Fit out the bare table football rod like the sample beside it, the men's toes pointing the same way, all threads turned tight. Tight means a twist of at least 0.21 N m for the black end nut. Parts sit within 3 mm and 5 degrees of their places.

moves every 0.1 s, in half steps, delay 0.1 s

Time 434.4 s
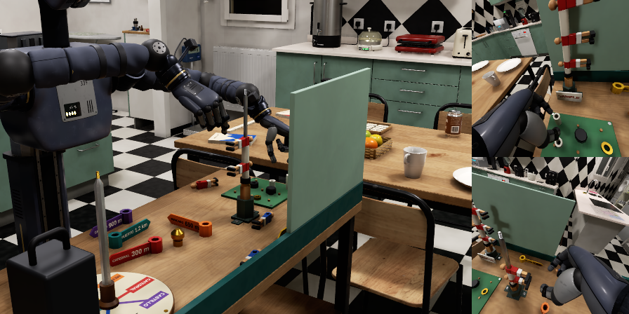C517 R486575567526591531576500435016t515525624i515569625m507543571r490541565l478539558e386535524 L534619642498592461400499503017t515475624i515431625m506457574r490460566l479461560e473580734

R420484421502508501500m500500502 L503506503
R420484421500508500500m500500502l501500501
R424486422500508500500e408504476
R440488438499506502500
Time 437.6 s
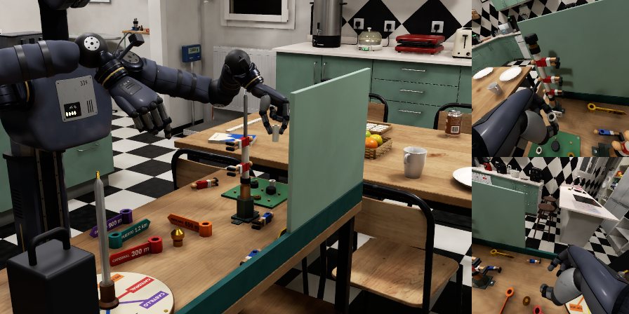C517 R459569540529591528570500428017t515525624i515570625m506543574r490540566l479539559e353538513 L526587620500592461400500500005t515467624i515439625m506456565r490459558l479459552e487581709

L465404448
L465406451m500499499r499498499e523438431
L465406451e519412446
L465404451e514396455
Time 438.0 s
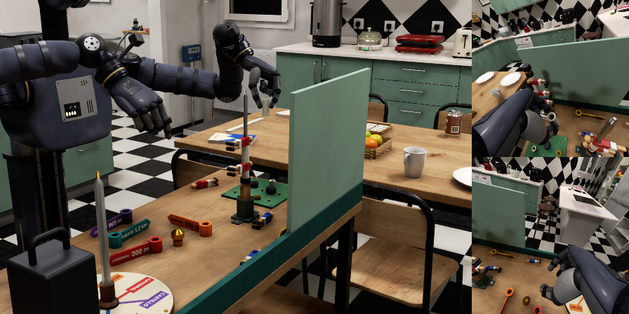C517 R459569540529591528570500428017t515525624i515570625m506543574r490540566l479539559e353538513 L517564608500592461400500500005t515467624i515439625m506456563r490458556l478459551e494566690

L464404449e504394457
L465408451e495392462
L469432456e491418470
L474464463e490446474
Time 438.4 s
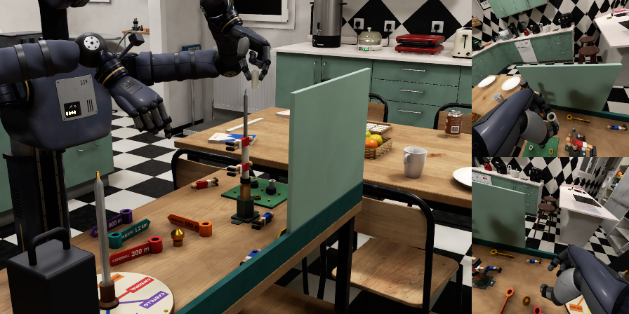C517 R459569540529591528570500428017t515525624i515570625m506543574r490540566l479539559e353538513 L511547598500592461400500500005t515467624i515439625m506455563r490457556l478459551e494549683

L480498468497500500500e494472485
L485518474e498492493
L490516487
hold
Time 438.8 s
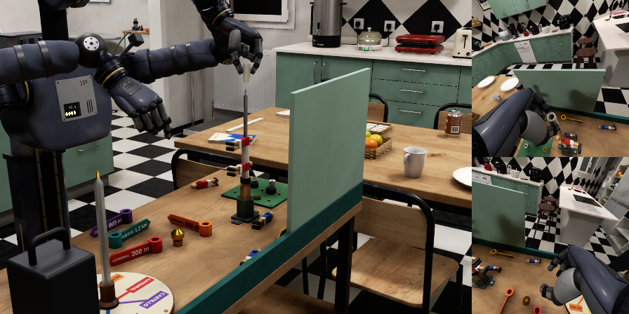C517 R459569540529591528570500428017t515525624i515570625m506543574r490540566l479539559e353538513 L506545590500592460400500500005t515467624i515439625m506455563r490457556l478459551e493541678

hold
L500500500
hold
L502504501
L502506501
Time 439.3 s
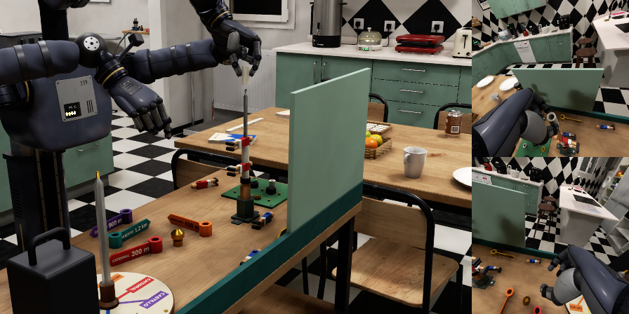C517 R459569540529591528570500428017t515525624i515570625m506543574r490540566l479539559e353538513 L505545590500592460400500500005t515467624i515439625m506455563r490457556l478459551e493541678

L502506501
L500508500
L500516500
L500524500
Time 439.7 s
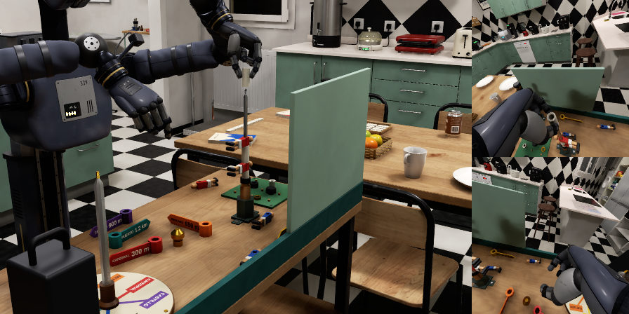C517 R459569540529591528570500428017t515525624i515570625m506543574r490540566l479539559e353538513 L505546590500592460400500500005t515467624i515439625m506455563r490457556l478459551e493542679

L502528501
L500530500
L500534500
L500540500
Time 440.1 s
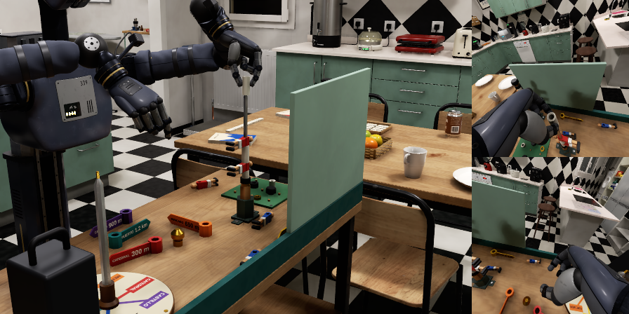C517 R459569540529591528570500428017t515525624i515570625m506543574r490540566l479539559e353538513 L506552590500592460400500500005t515467624i515439625m506455563r490457556l478459551e493546680

L500562500
L500582500e503534518
L500584500e502534517
L500574500
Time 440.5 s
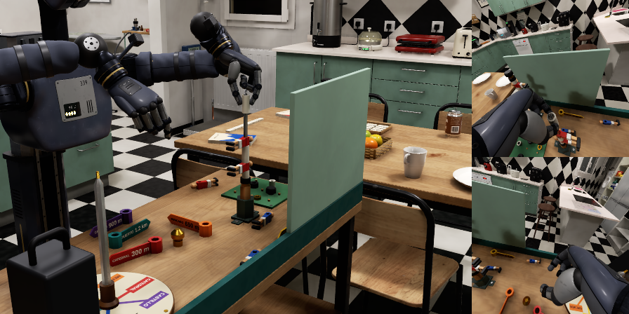C517 R459569540529591528570500428017t515525624i515570625m506543574r490540566l479539559e353538513 L506565590500592460400500500005t515467624i515439625m506455563r490457556l478459551e494552683

L500556500
L500536500
L497518500
hold
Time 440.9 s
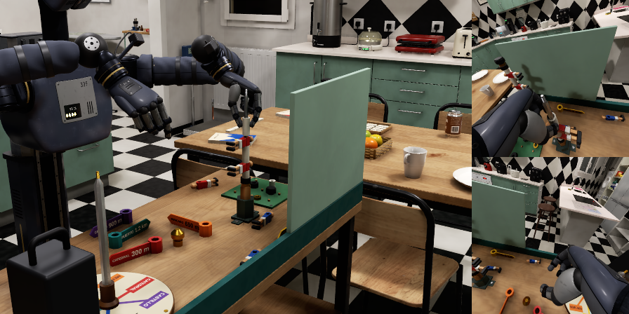C517 R459569540529591528570500428017t515525624i515570625m506543574r490540566l479539559e353538513 L506578590500592460400500500005t515467624i515439625m506455563r490457556l478459551e494559685

L500500500
hold
Lt501490497i501509497
Lt500497499i500503499
